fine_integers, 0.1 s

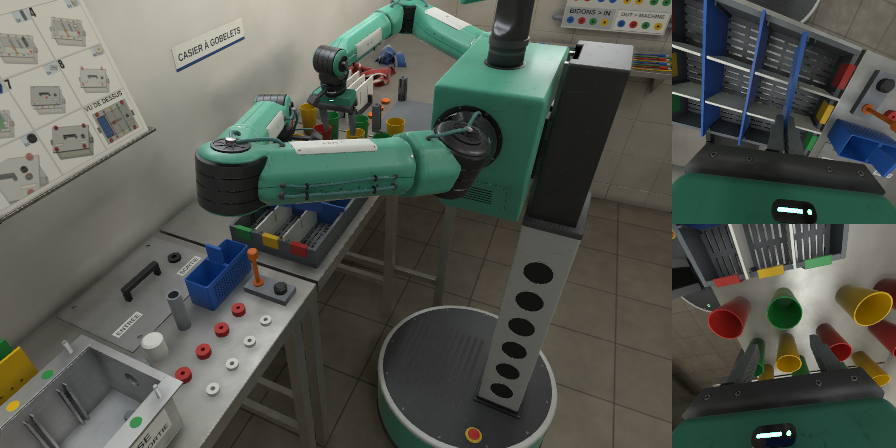R 494 -88 1010, 0 -17 -98, 100 5 -1, 74. L 482 227 987, -1 0 -100, -17 98 0, 3. Base. Camera -105 993 1618, 40 -68 -61, -88 -48 -4
49385,-8762,100973,20789,21828,-1901,7400,48158,22657,98684,2726,-31237,11,346,0,0,0

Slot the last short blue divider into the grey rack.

49761,-5980,99198,20651,21669,-2206,7400,46245,23322,98526,1090,-31277,30,46,-5,-8,-3
